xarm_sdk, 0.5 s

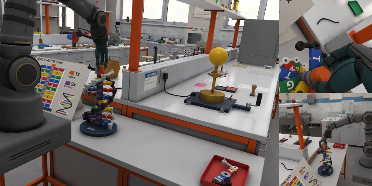R 469 38 299, -18 -4 -98, 95 24 -18, 25, tips 13 21 105, 18 58 105, 3 58 105. Base. Camera -341 -646 487, 83 49 -27, 52 -85 7
arm.set_servo_cartesian([468.5, 38.0, 299.1, -169.5, 0.0, 104.2])
arm.set_gripper_position(261)
arm.move_thumb(12.7, 20.6, 104.5)
arm.move_index(17.7, 58.0, 105.3)
arm.move_middle(3.4, 58.1, 104.9)
base.move(0.0, 0.0, 0.0)

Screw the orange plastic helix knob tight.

arm.set_servo_cartesian([469.8, 36.1, 298.9, -169.8, 0.1, 30.7])
arm.set_gripper_position(105)
arm.move_thumb(15.0, 38.5, 99.6)
arm.move_index(17.0, 45.9, 102.1)
arm.move_middle(3.7, 52.1, 103.1)
base.move(0.0, -0.1, 0.0)
